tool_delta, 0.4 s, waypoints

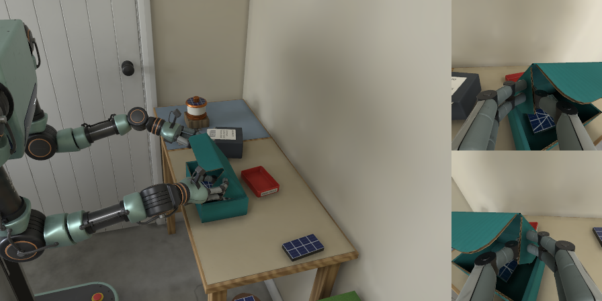R 12 689 854, 68 28 68, 67 14 -73, 0, tips 0 -10 146, 12 7 146, -12 7 146. L -51 688 1062, 95 27 -18, -15 -14 -98, 0, tips 0 9 146, 12 -7 146, -12 -8 146. Base. Camera 836, 2 56 83, 100 -4 0

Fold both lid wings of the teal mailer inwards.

R469497497502525486500t500518491i500486494m500489496 L469503498499525514500t500482490i500511495m500515493 B500500500
